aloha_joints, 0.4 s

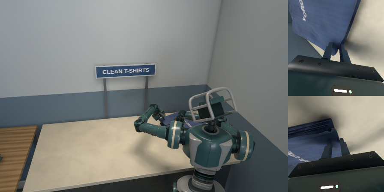R joints 84 -20 -96 56 -103 68 -144, 467 229 894, 22 23 -95, -68 73 2, 26. L joints 58 57 -57 75 89 -62 53, 595 356 895, 42 -36 -83, -56 62 -55, 24. Torso joints 381. Base. Camera -1146 180 2045, 87 18 -46, 22 -98 3
[1.013, 0.996, -0.990, 1.316, 1.552, -1.075, 0.918, 0.22, 1.466, -0.351, -1.669, 0.976, -1.791, 1.190, -2.511, 0.23, 0.381, 0.000, 0.000, 0.000]

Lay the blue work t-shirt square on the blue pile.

[1.010, 1.008, -0.986, 1.327, 1.557, -1.077, 0.918, 0.24, 1.467, -0.345, -1.666, 0.992, -1.793, 1.183, -2.501, 0.23, 0.381, 0.000, 0.000, 0.000]
